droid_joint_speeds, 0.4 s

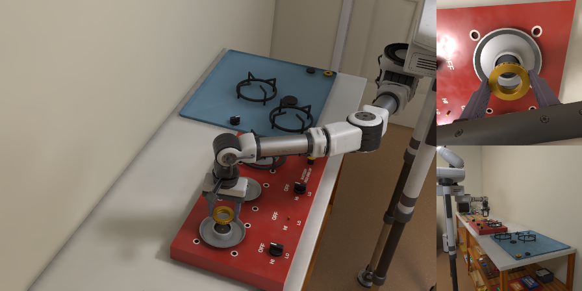R joints -86 97 97 58 80 88 -71, 598 557 128, 0 0 -100, 98 17 0, 59. Torso joints 636. Base. Camera 280 1518 1164, 26 -74 -62, -93 -36 4

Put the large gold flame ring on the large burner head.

[0.01, -0.05, 0.03, -0.06, 0.02, -0.04, 0.04, 0.51, 0.000, 0.000, 0.000, 0.000]
